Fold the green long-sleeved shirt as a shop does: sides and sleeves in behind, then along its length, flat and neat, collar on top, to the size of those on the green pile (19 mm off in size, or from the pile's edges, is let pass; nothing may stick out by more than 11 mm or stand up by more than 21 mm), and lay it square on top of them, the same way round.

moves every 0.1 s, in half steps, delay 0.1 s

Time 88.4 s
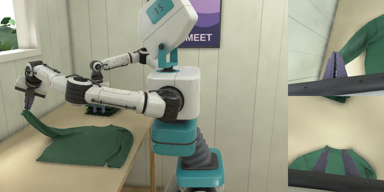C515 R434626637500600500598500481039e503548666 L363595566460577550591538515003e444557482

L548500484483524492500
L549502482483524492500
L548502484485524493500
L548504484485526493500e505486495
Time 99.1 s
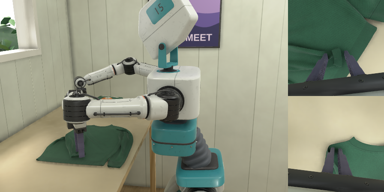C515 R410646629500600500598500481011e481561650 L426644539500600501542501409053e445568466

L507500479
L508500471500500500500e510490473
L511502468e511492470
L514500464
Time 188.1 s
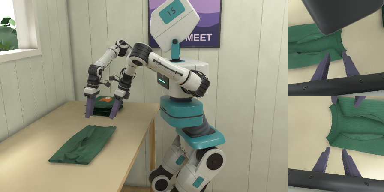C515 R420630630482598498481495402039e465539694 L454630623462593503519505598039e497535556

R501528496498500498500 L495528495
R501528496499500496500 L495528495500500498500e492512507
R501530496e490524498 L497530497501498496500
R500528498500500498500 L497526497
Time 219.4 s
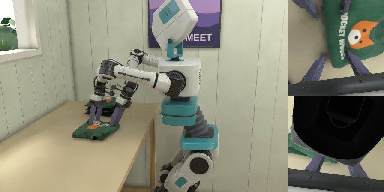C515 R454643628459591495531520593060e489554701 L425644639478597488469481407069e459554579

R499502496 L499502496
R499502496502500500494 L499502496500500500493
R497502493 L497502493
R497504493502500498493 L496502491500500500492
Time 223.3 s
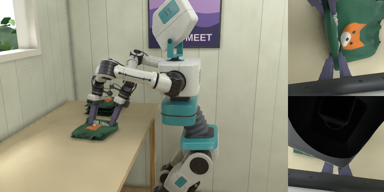C515 R452640622459591495531519593012e488553696 L422641632477597488469481407015e459553572

R497474497502500502500 L496472499
R497472495 L495472497
R497474495 L495472495500500502500
R495474495 L495474495
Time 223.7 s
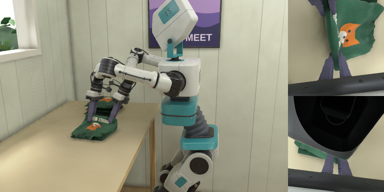C515 R452635621458591495531519593012e489551695 L421636631478597488469481407015e460551570

R493472494 L495474495
R495472495 L493472494500498500500
R495472493502498502500 L493470494500498502500
R493470492 L493470492500498502500e509478496
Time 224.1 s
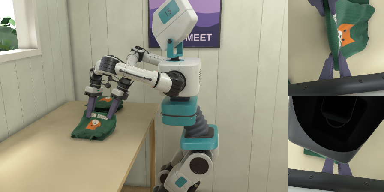C515 R450629620458591496531519593012e490548695 L420629630477597488470481407015e461548569

R492470490 L492470490e510478492
R492468490500498502500 L490468488502498502500e506486489
R492468488 L490468488
R491468486500498502500 L490468488
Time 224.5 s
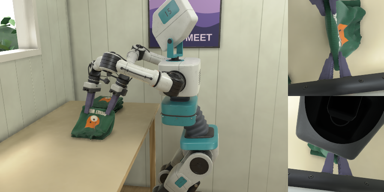C515 R449622618457590495529519594012e491545694 L418623627476596488472481406015e462544567

R489468485502498502500 L489468483500498502500
R488468487 L489468483
R491470486500498502500 L489468485500498502500
R490470488 L489470483500498502500
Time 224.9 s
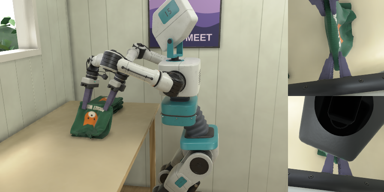C515 R447615615456590496528518594012e492543691 L416615624475596488473481406015e464542564

R490470488500496502500 L489470483501496504500
R490470488499494504500 L487470483499494504500
R490470488499494504500 L488470481500494502500
R488468487500494502500 L487470483500494502500
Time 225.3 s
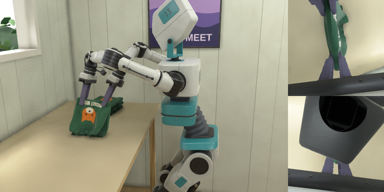C515 R444608612454589494525519595012e493541689 L413608620473595487476480405014e465540562

R488470487500492502500 L486470481499492504500e509484496
R490470488500492502500 L488470481499492504500e509484496
R490472488500492502500 L488472481499492504500e508488493
R488474487500492502500 L486474479499492504500
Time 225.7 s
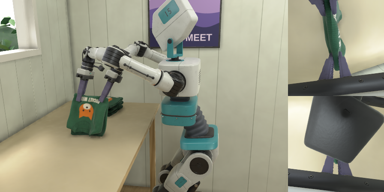C515 R442602610454588491520520596012e493540688 L411603617472595486480480404014e467537560

R488478487499494504500 L487478477499492504500
R490480488499494504500 L489482477499492504500
R490482488498490502500 L491482478499490504500
R490484488498488502500 L491484478500490502500
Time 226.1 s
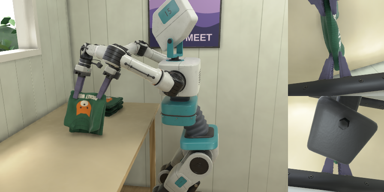C515 R440597607453587489515520597012e494539686 L408597612471594484486479403014e468536559

R490486490498488502500 L491486478498488502500
R492486488500488502500 L492486478498488502500
R492486488500488502500 L492486478498488502500
R490488488500488502500 L491486476500488502500
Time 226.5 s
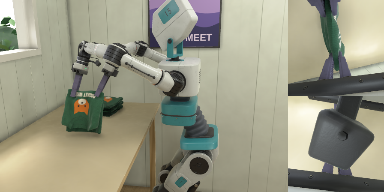C515 R437593604453587483505522598012e494539686 L406593606471594480495478403014e468535558

R490488488498488502500 L491488476500488502500
R492488488497488503500 L493488476498486502500e506492499
R492488488497488503500 L493488476497486503500e506490501
R492488488500488502500 L493488476497488503500e505496497
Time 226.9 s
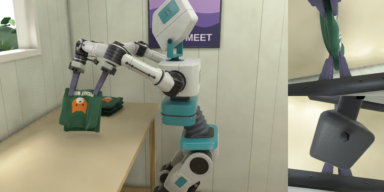C515 R436590601454586478496523597011e493540686 L404591601472593477505477403014e469534557

R492490488500488502500 L491490474500488502500e503498497
R490492488498488502500 L491492474500488502500
R492494490498488502500 L493494474498488502500
R492494490500486502500 L493494474498488502500
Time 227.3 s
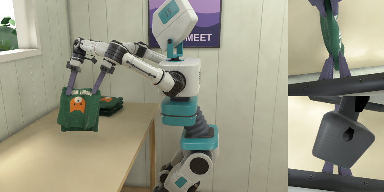C515 R434588599455585473487523596011e493541685 L402588595473592473513476404014e470533557

R492496488500486502500 L494496472498486502500
R494498489498490502500 L495498474500488502500
R497498493498494502500 L497500485500492502500
hold
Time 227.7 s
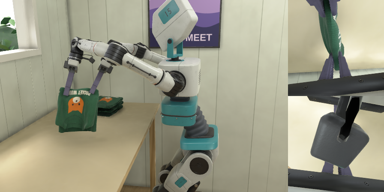C515 R432587596457584469478524595011e492543685 L401588589475592470522475406014e470534555

hold
hold
R500500500
hold
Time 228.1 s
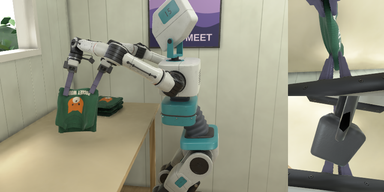C515 R432587596457584468477524594011e492543685 L401588589475592469524475406014e470534555

hold
hold
hold
hold
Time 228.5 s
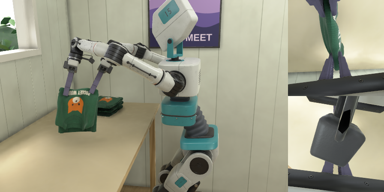C515 R432587596457584468477524594011e492543685 L401588589475592469524475406014e470534555

hold
hold
hold
hold
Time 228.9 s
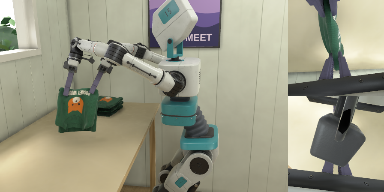C515 R432587596457584468478524594011e492543685 L401588589475592469524475406014e470534555

hold
hold
hold
hold
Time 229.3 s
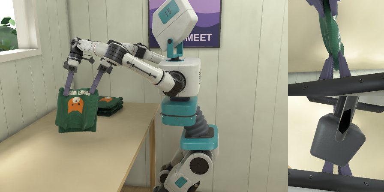C515 R432587596457584468478524594011e492543685 L401588589475592469524475406014e470534555

hold
hold
hold
hold
